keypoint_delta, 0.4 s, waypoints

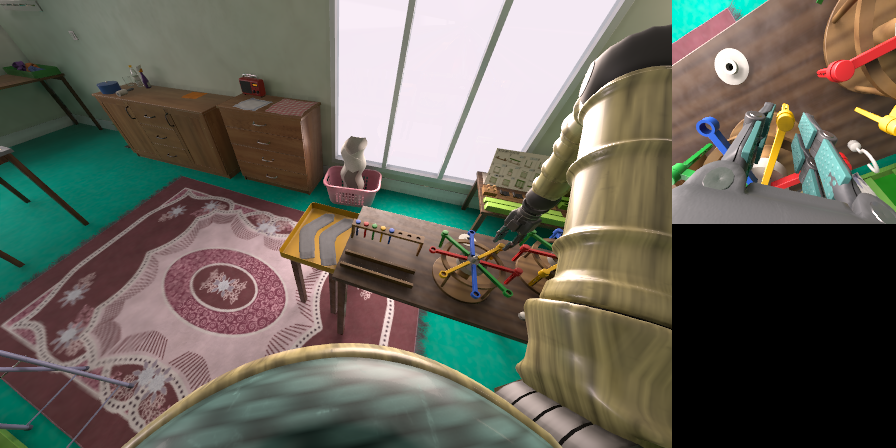R 674 700 577, 1 100 1, 42 1 -91, 34. Base. Head -8 46. Camera 871, 0 72 69, 100 0 0

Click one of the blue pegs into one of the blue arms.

R424472521507500505495500491 B500500500 E501500
